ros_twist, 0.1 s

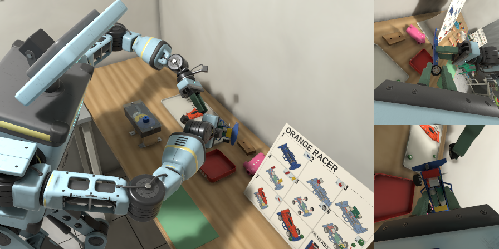R 590 195 158, 34 74 -57, 23 52 82, 39. L 537 268 199, 45 -74 -51, -47 -67 57, 24. Base. Camera 517 -883 1039, -3 78 -62, 100 2 -2

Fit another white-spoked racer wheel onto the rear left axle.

right_twist: {linear: {x: 0.000, y: 0.000, z: 0.000}, angular: {x: 0.00, y: 0.00, z: 0.00}}
right_gripper: {position: 0.029}
left_twist: {linear: {x: 0.078, y: -0.028, z: 0.041}, angular: {x: 0.02, y: 0.08, z: 0.00}}
left_gripper: {position: 0.015}
cmd_vel: {linear: {x: 0.000, y: 0.000}, angular: {z: 0.00}}
